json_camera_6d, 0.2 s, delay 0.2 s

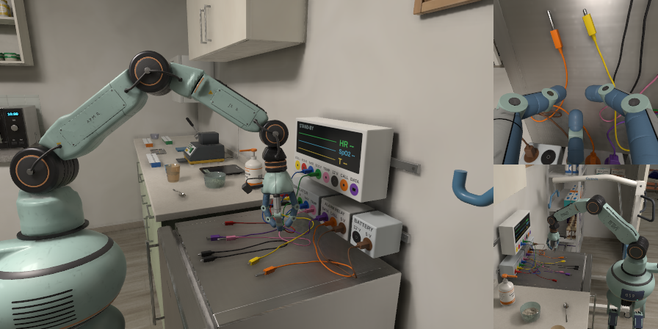R 95 165 863, 9 99 12, 19 -14 97, 26, tips 0 -21 147, 18 11 147, -18 11 147. Base. Camera 483, 0 -97 -24
{"arm": {"position": [0.095, 0.165, 0.863], "rotation": [-0.977, 0.066, 0.204, 0.194, -0.139, 0.971], "gripper": 0.026, "thumb": [0.000, -0.021, 0.147], "index": [0.018, 0.011, 0.147], "middle": [-0.018, 0.011, 0.147]}, "base": [0.000, 0.000, 0.000]}

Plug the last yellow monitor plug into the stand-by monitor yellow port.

{"arm": {"position": [0.071, 0.175, 0.854], "rotation": [-0.943, -0.157, -0.295, -0.294, -0.030, 0.955], "gripper": 0.027, "thumb": [0.000, -0.021, 0.147], "index": [0.018, 0.010, 0.147], "middle": [-0.019, 0.011, 0.147]}, "base": [0.000, 0.000, 0.000]}
